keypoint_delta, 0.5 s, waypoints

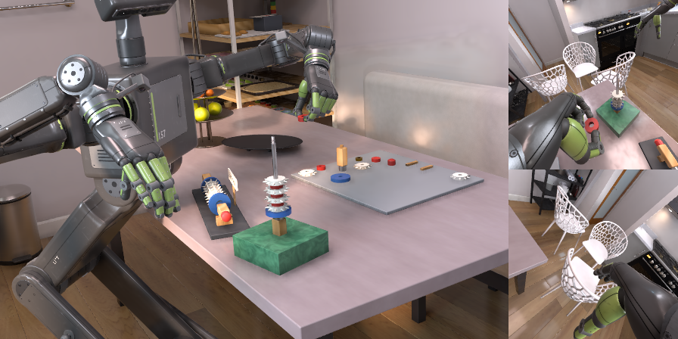R -199 337 951, 0 100 0, 76 0 -65, 96, tips 15 -12 123, 21 106 124, 4 106 125, -13 107 122, -28 104 102. L 85 344 1429, -41 90 -14, -34 -1 94, 13, tips 18 -27 106, 18 -65 108, 6 -45 65, -10 -42 58, -22 -41 53. Base. Camera 604, -2 30 95, 100 8 0

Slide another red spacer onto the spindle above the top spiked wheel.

R500500500 L442484336503500514484499536t500498499i501505498m500500500r500500501l501500501 B500500500
